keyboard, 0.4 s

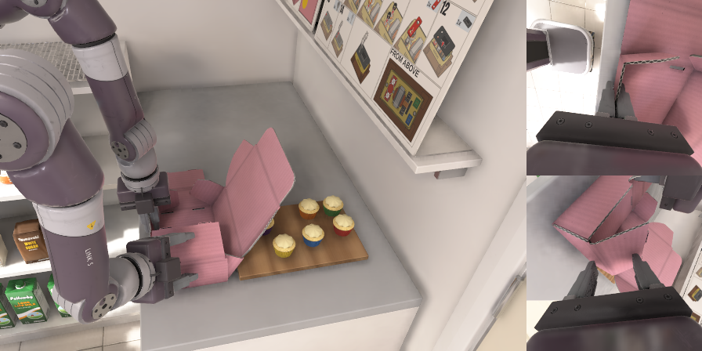R -114 597 503, 45 52 72, -12 -77 63, 62. L -210 656 641, 1 100 5, 98 -3 22, 7. Base. Camera 683, 2 63 78, 100 -4 0

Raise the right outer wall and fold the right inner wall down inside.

R> d30 f1 w11 k4 x1 L> x7
